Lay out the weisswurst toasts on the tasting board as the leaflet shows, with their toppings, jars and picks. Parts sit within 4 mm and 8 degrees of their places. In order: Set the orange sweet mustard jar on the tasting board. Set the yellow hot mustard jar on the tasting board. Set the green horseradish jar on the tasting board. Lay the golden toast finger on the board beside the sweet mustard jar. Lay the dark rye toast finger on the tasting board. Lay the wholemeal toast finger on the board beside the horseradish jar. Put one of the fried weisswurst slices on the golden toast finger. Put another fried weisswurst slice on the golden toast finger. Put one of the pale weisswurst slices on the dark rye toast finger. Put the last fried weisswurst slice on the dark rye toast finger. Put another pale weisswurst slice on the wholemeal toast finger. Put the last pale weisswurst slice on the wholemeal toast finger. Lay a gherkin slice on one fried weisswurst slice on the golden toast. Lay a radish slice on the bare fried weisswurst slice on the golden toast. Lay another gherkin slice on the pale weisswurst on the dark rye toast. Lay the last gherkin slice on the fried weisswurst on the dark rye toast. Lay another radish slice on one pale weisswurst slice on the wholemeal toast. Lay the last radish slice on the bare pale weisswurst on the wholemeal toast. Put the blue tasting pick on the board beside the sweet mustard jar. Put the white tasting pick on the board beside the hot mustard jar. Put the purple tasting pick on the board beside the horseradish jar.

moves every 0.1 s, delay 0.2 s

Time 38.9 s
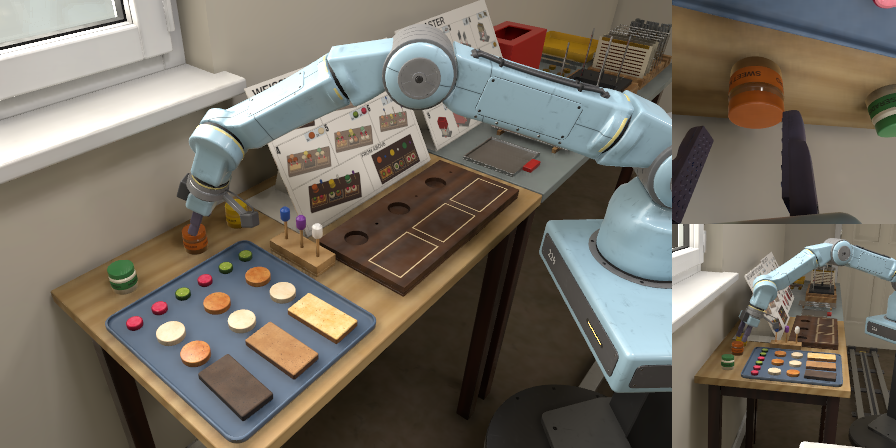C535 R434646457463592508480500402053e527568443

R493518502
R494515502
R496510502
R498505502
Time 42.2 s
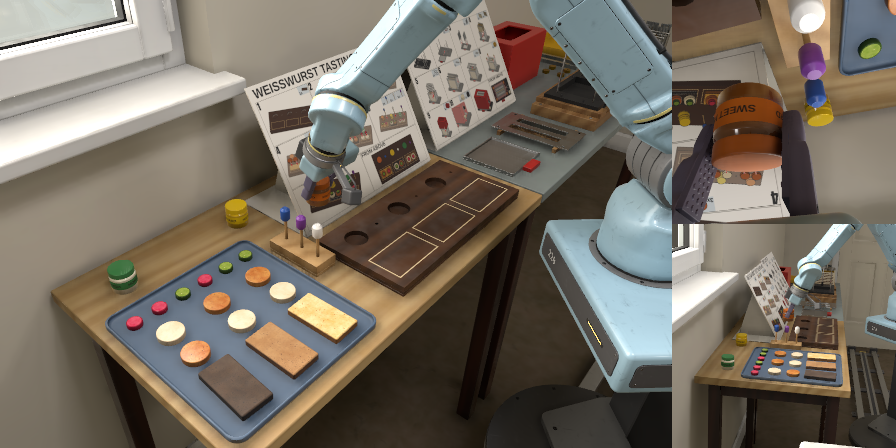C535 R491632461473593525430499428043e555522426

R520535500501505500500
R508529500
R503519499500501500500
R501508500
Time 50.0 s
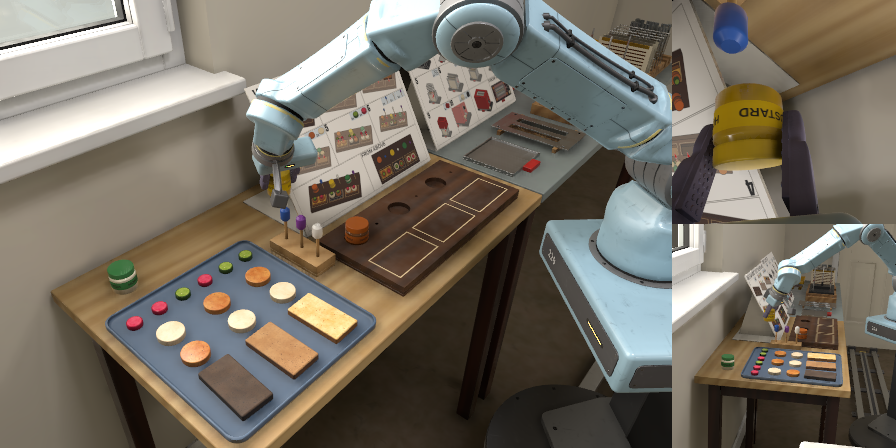C535 R473630471478589540412499453043e543537419

R553501511500489500500
R553504514500490500500
R553506514500490500500
R551508515501490500500
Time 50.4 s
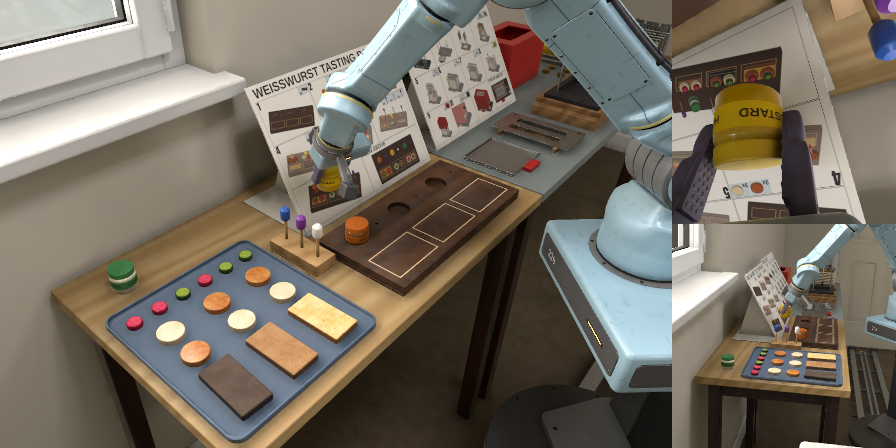C535 R496630476472589536421500439043e554523426

R550511517501491500500
R546518517501492500500
R540527516500492500500
R529531511500494500500e484517523
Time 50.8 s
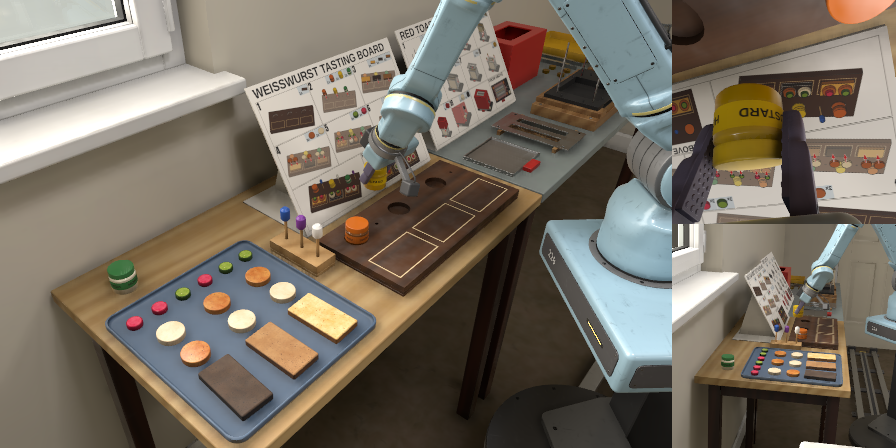C535 R517636483467588533430500429043e559518438

R516530507500497500500e479521512
R506522502
R502511501
hold
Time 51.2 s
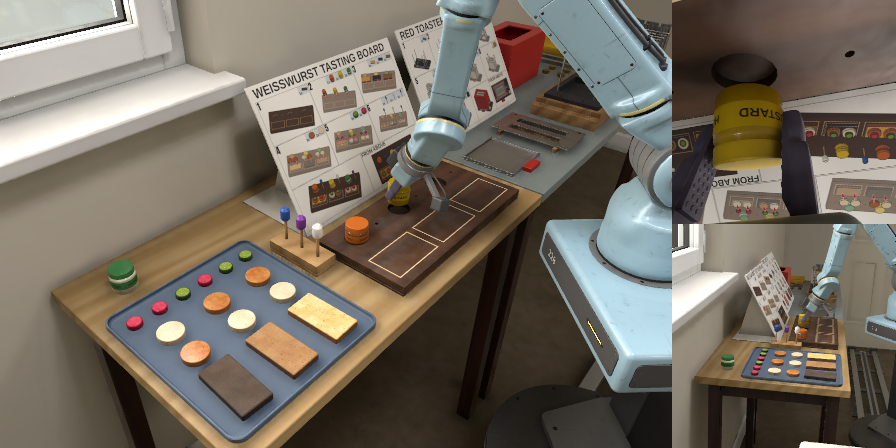C535 R525648486465588531434500424043e552526445

hold
hold
R500503500
R500506500
R500509500
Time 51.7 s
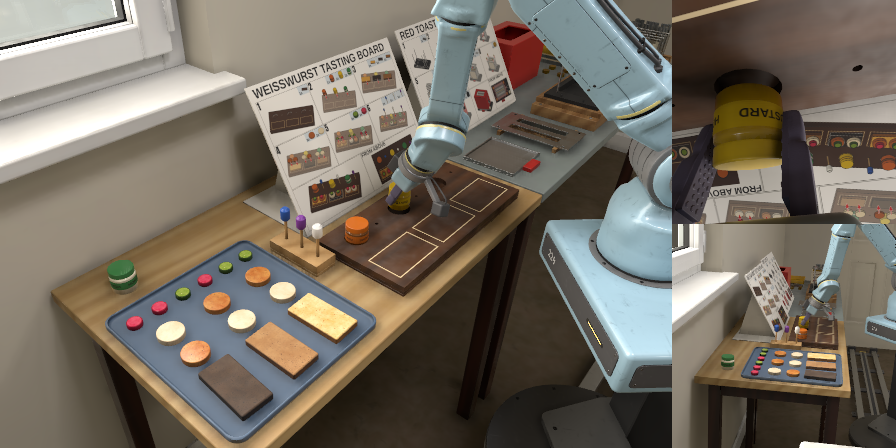C535 R525649486465588531434500425043e551527445

R501510500
R500507500
R500503500
hold
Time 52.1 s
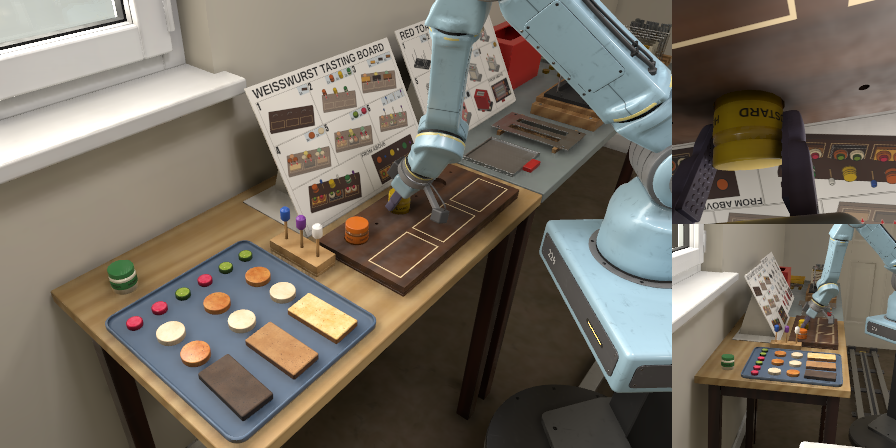C535 R525653486465588531434500425043e549530445

hold
R500500500500500500510
hold
hold
hold
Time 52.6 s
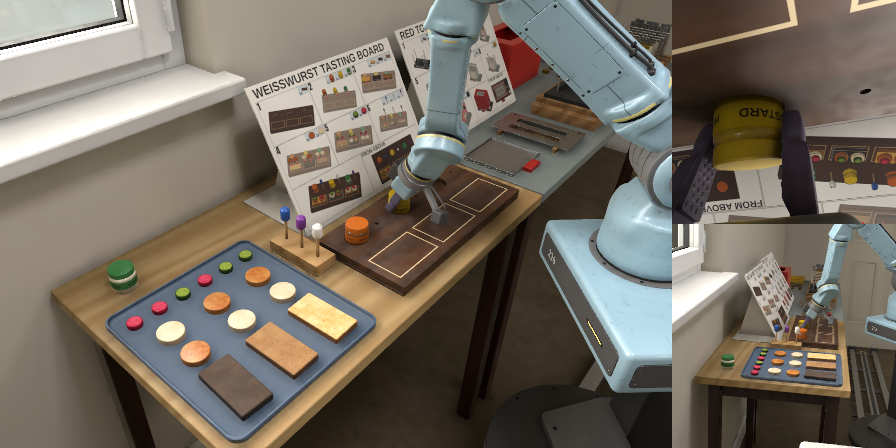C535 R525653486465588531434500425047e548530445

R500498500
R500489499
R499479497500499500500
R497470492502494499500
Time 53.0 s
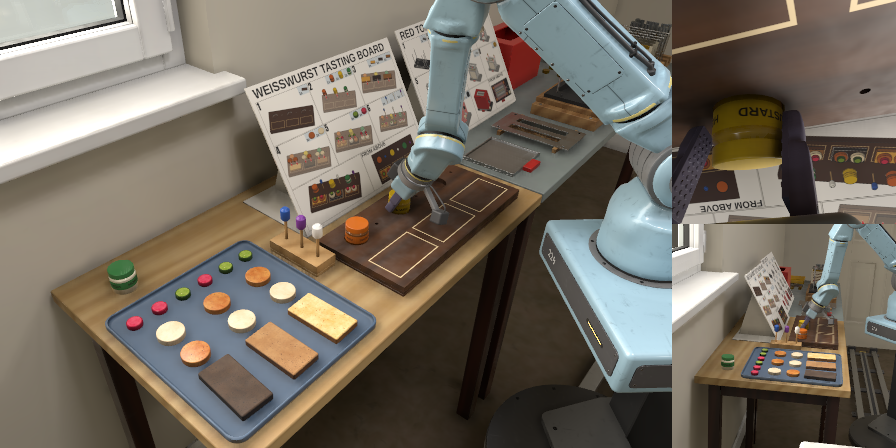C535 R525652486465588531434500425053e550528445

R494468488504487497500
R483471486508477496500
R471478487511470495500
R464485488512467495500
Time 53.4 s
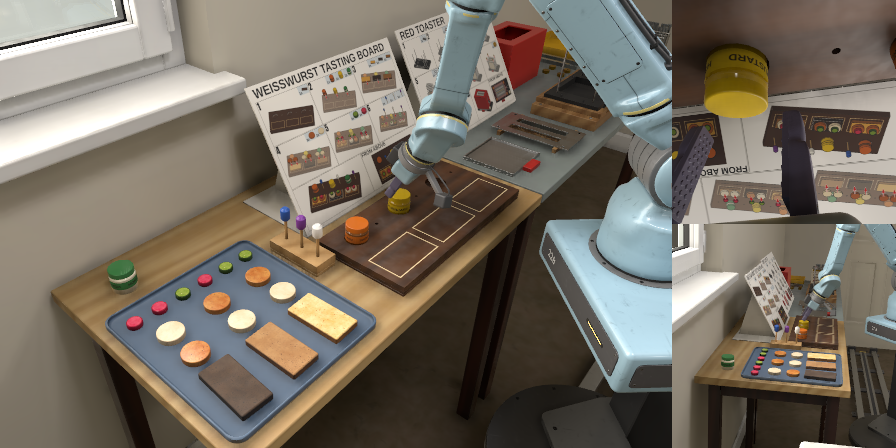C535 R523640482463588530445505416053e559519439

R463489488513466495500
R462492488514466495500
R461495486515467496500
R461497487515468497500
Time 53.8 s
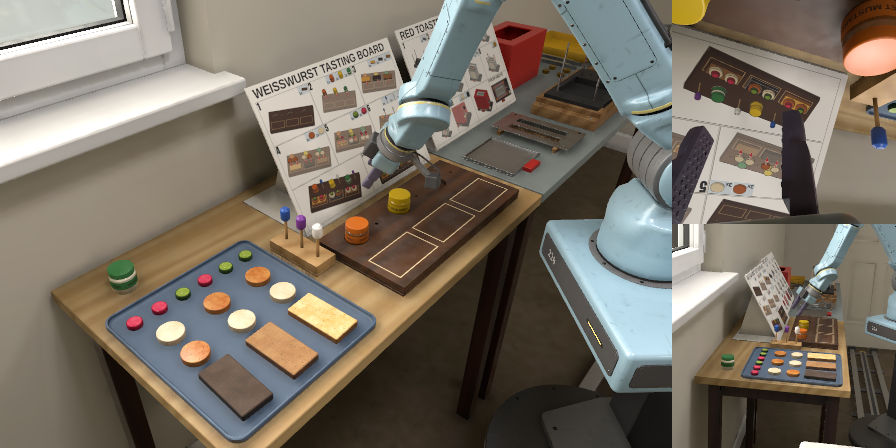C535 R508633477456586526493526404053e559519434

R461498486515468497500
R461498486516468497500
R461499485517468497500
R461500484517468497500e485516486
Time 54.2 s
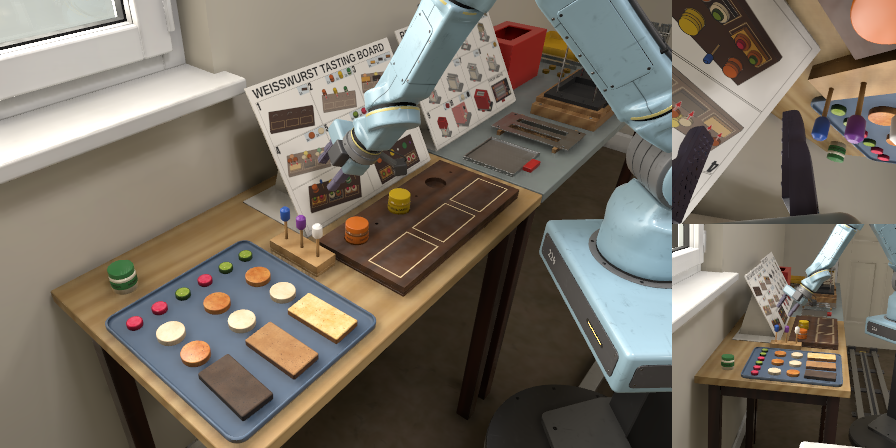C535 R491632471449583522539545420053e554523430

R461501485517469498500e484518485
R461502484518469499500e484519485
R461502484519469499500e484521485
R461502485519470500500e484523483
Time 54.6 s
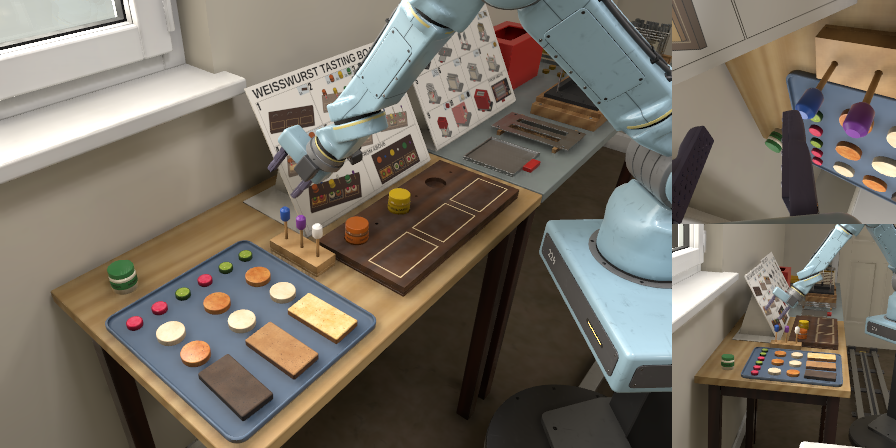C535 R474632464443580518571559461053e547530425

R460503484520470500500
R461504485521471500500
R461504484521471501500
R462504485521471501500
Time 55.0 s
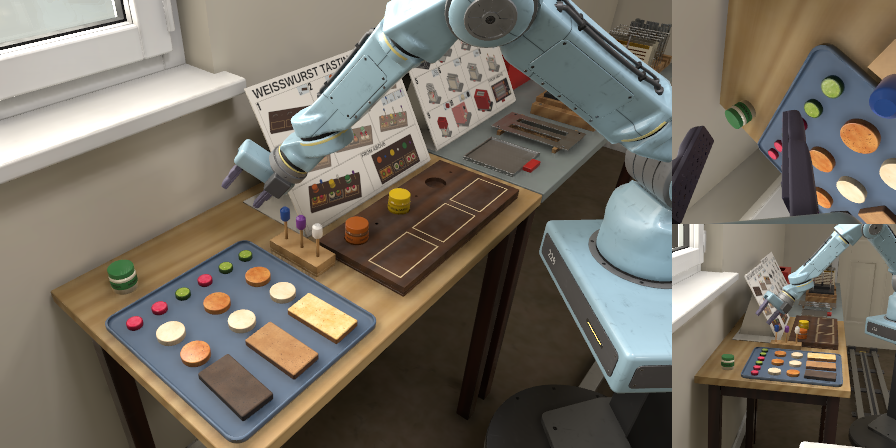C535 R457633458437576514577561515053e540541418

R462505485522471501500
R464507486522472502500
R464508484523472503500
R465509485523473503500
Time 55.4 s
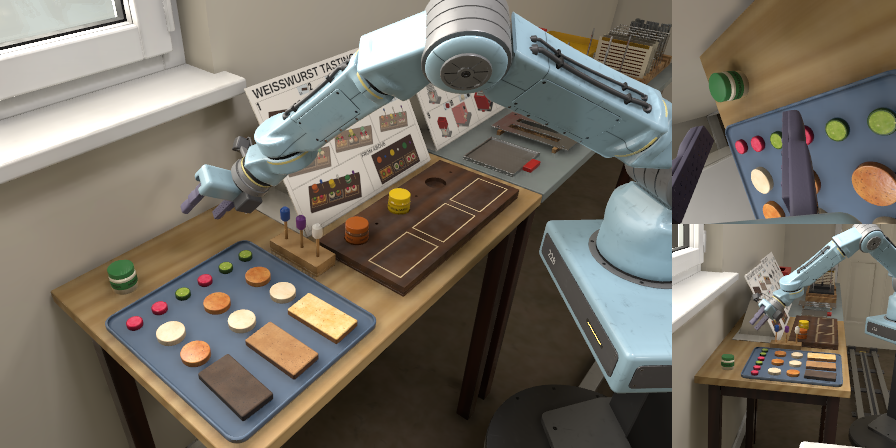C535 R441635451431572509560548564053e534554413

R465511486524473503500
R464514486524473503500
R464516487523476504500
R469516492517483503500
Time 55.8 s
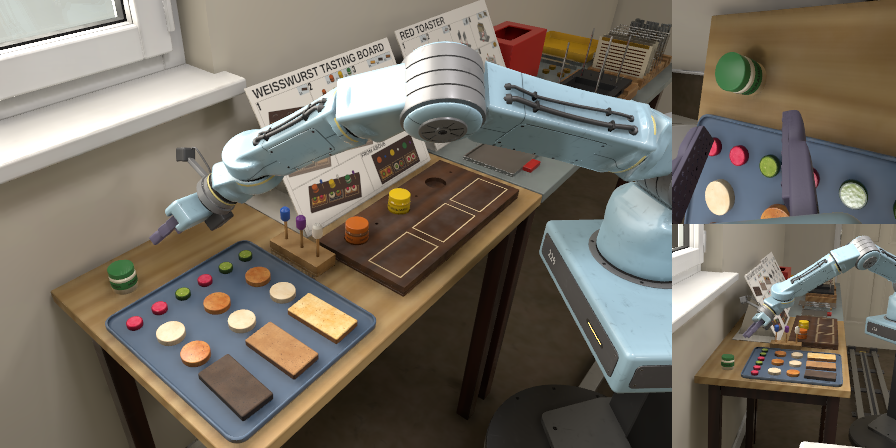C535 R426640445426567505525520595053e528570411

R477515496509490502500
R487508500504496501500
R496503500501499501500
hold
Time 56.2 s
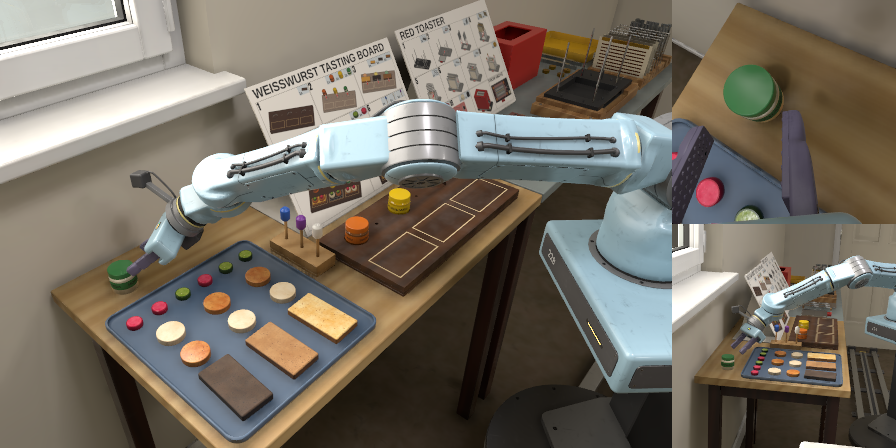C535 R414647441424564502502499600053e525584414

hold
hold
hold
R494506501
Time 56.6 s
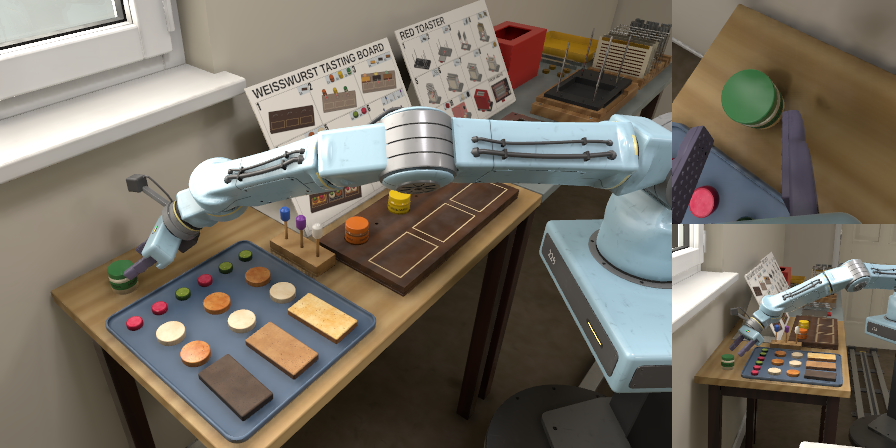C535 R414647441423564502502499600053e525584414

R489512500
R486516501
R485513499
R487510499
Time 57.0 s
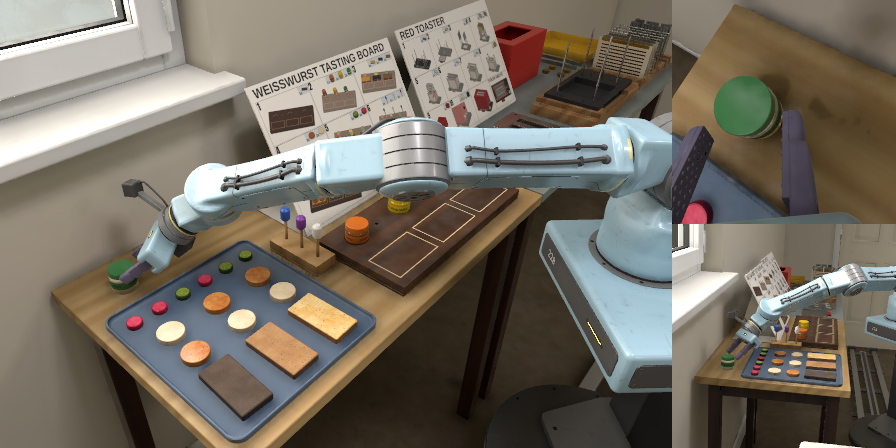C535 R410651441423564502502499600053e523592418

R491507498
R496503499
hold
hold
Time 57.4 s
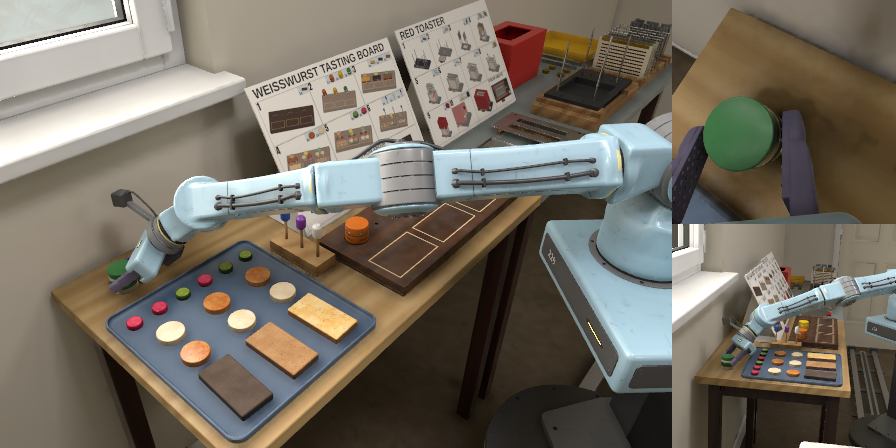C535 R406654441423564502502499600053e523601423

R500501500
hold
hold
R500500500500500500486
hold
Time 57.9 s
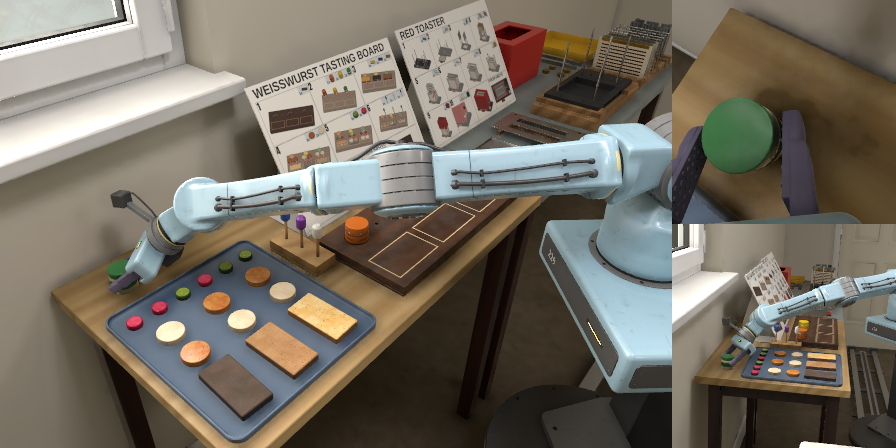C535 R406654441423564502502499600053e523601423

hold
R500500500500500500491
hold
hold
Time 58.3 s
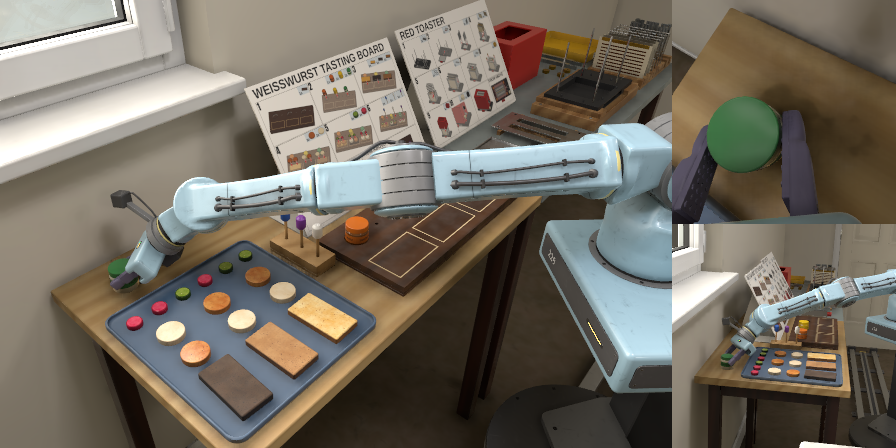C535 R406654441423564502502499600043e523601423

R503495501500500500504
R510487502
R518480503
R526477507
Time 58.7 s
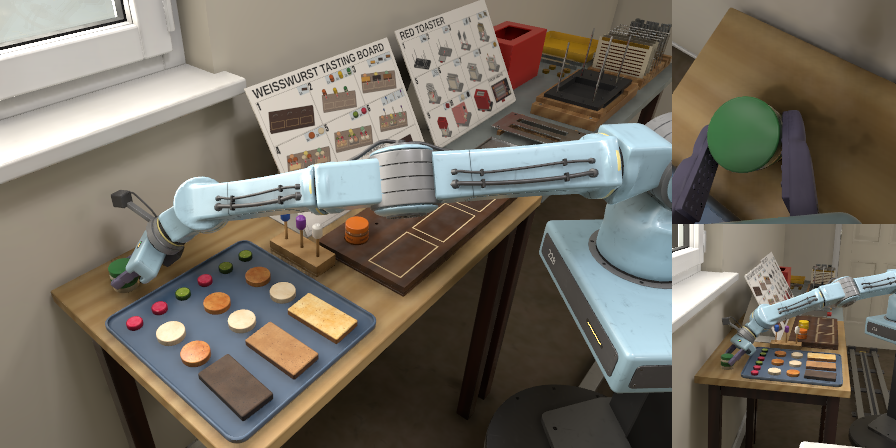C535 R407653441423564502502499600043e523596420

R529477511
R534476517
R539476522e513448499
R543476526e514451502
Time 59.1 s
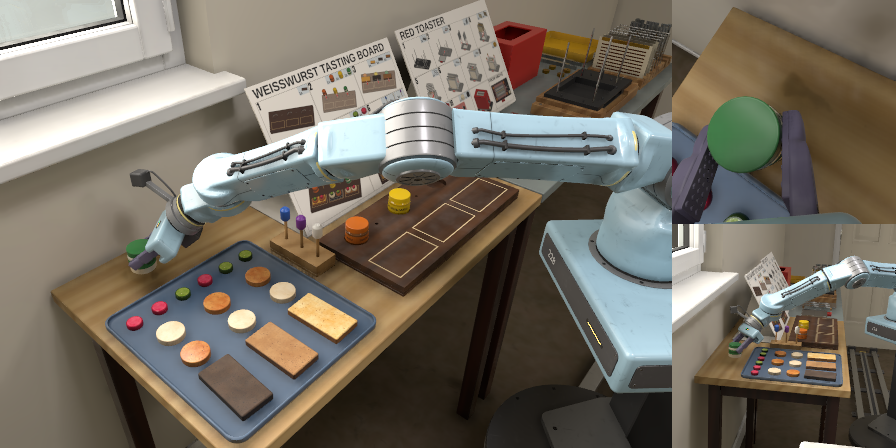C535 R418643445423563502502499600043e527574414

R545479529e514459501
R546484529
R546487529
R547489529
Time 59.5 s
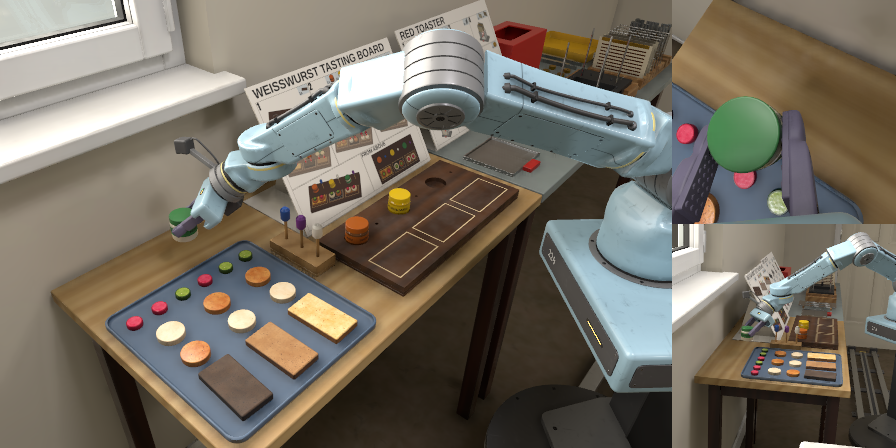C535 R437634456423564502502499600043e533555414

R549490530
R548492529
R548493529
R549494530
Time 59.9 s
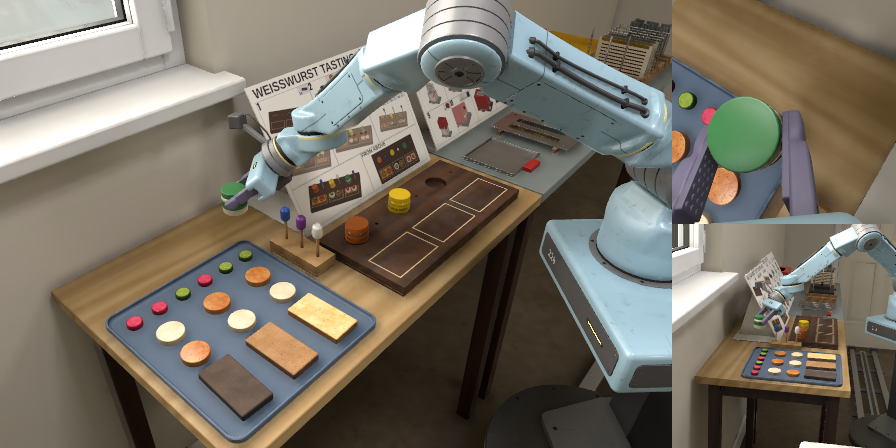C535 R457630467423564502502499600043e538544418

R549496529
R549497530
R549497529
R549498529
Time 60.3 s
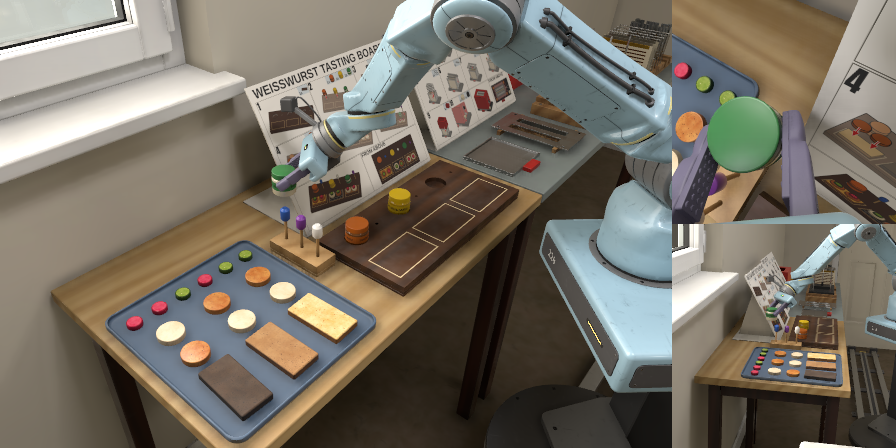C535 R479628479423564502502499600043e542537426

R549499529
R549499529e506495529
R550500530
R550502529
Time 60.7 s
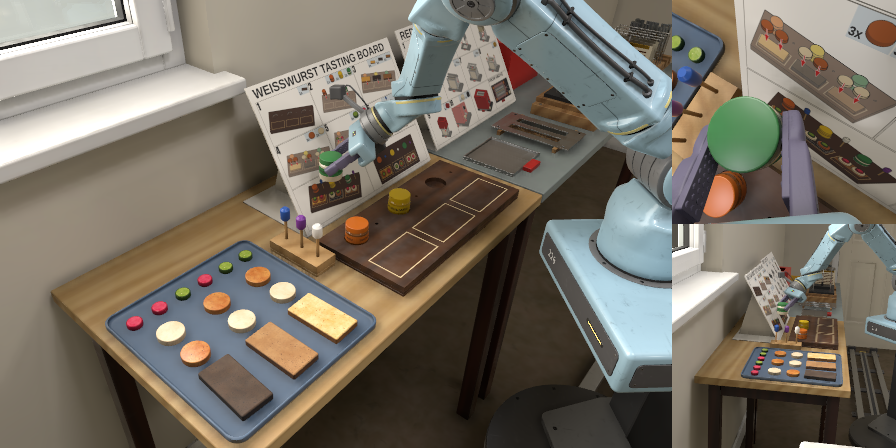C535 R500627491423564502502499600043e545533438

R550504529
R548505528
R549507529
R548511527
